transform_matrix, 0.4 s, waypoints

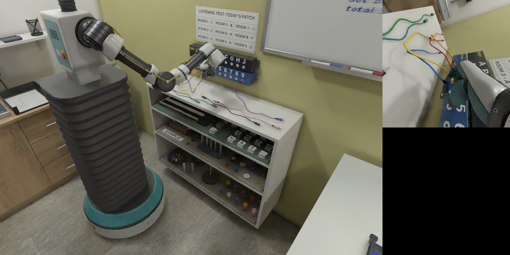R 603 -289 960, 57 10 -82, -1 99 11, 1, tips 19 35 107, 18 57 108, 7 45 62, -10 44 55, -22 42 50. Base. Camera -459 -1155 1549, 58 57 -58, 68 -73 -3
matrix: -0.824 -0.010 0.567 0.603 0.053 0.994 0.095 -0.289 -0.564 0.108 -0.818 0.960; gripper: 0.001; thumb: 0.019 0.035 0.107; index: 0.018 0.057 0.108; middle: 0.007 0.045 0.062; ring: -0.010 0.044 0.055; little: -0.022 0.042 0.050
base: 0.000 0.000 0.000

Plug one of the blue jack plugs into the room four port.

matrix: -0.864 -0.071 0.498 0.612 -0.011 0.992 0.122 -0.288 -0.503 0.100 -0.859 0.955; gripper: 0.000; thumb: 0.019 0.044 0.102; index: 0.020 0.047 0.102; little: -0.021 0.041 0.051
